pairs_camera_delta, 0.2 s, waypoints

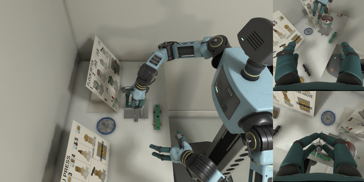R -27 68 1135, -33 67 66, -35 -74 57, 0, tips 19 -6 131, 19 7 130, -19 17 131, -19 -17 132. L 126 215 933, -41 -17 90, 87 -38 32, 112, tips 19 66 131, 19 -66 131, -19 -66 131, -19 66 131. Base. Camera 1203, -1 -61 -79

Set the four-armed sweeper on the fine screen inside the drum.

R: position x=+4 y=-56 z=+43 rotation rx=+0.5 ry=+1.7 rz=+1.2 thumb thumb_x=+0 thumb_y=+2 thumb_z=-1 index index_x=+0 index_y=-3 index_z=-2 middle middle_x=+0 middle_y=-6 middle_z=-2 ring ring_x=+0 ring_y=+7 ring_z=-2 | L: position x=+0 y=+0 z=+0 rotation rx=-0.1 ry=+0.1 rz=-0.1 | base forward=+0 left=+0 turn_left=+0.0
